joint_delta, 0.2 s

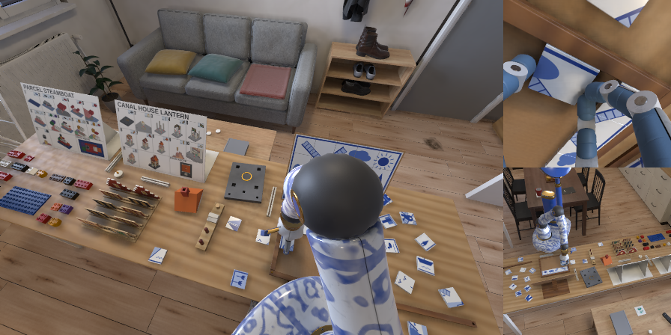R joints -72 37 -16 131 17 13 13, 264 279 31, 10 -3 -99, 86 50 7, 33, tips 0 -59 148, 6 3 145, -7 3 146. Torso joints 534. Base. Head 45 54. Camera -8 203 789, 42 42 -81, 71 -71 0

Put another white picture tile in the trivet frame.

R498502500503501492501499t500494499i496499498m503499499 B500500500
